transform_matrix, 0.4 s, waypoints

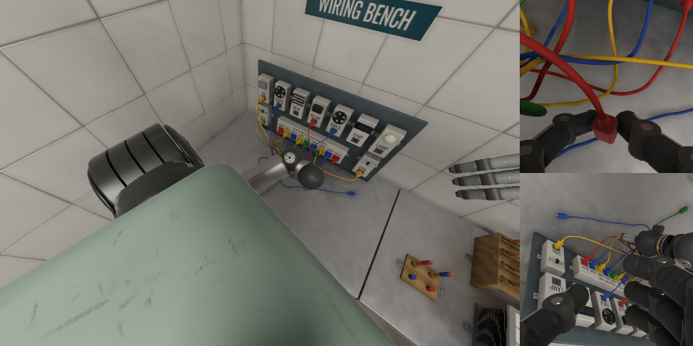R 503 -74 1298, 5 44 -89, -87 46 18, 27, tips 0 -23 145, 23 21 146, 0 21 146, -23 21 146. L 507 215 950, 53 23 -82, 43 -90 2, 9, tips 0 16 144, 23 -78 145, 0 -11 145, -23 -78 145. Base. Camera 99 54 1574, 35 42 -84, 77 -64 0
right matrix: -0.495 -0.868 0.048 0.503 -0.767 0.462 0.445 -0.074 -0.408 0.183 -0.894 1.298; gripper: 0.027; thumb: 0.000 -0.023 0.145; index: 0.023 0.021 0.146; middle: 0.000 0.021 0.146; ring: -0.023 0.021 0.146
left matrix: 0.736 0.426 0.525 0.507 0.359 -0.904 0.231 0.215 0.574 0.018 -0.819 0.950; gripper: 0.009; thumb: 0.000 0.016 0.144; index: 0.023 -0.078 0.145; middle: 0.000 -0.011 0.145; ring: -0.023 -0.078 0.145
base: 0.000 0.000 0.000

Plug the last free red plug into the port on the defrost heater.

right matrix: -0.495 -0.868 0.048 0.503 -0.768 0.462 0.444 -0.074 -0.408 0.183 -0.895 1.298; thumb: 0.000 -0.023 0.144; index: 0.023 0.022 0.147; middle: 0.000 0.022 0.147; ring: -0.023 0.022 0.147
left matrix: 0.746 0.402 0.530 0.507 0.339 -0.915 0.217 0.218 0.573 0.018 -0.819 0.951; gripper: 0.000; thumb: 0.000 -0.018 0.123; middle: 0.000 0.034 0.110
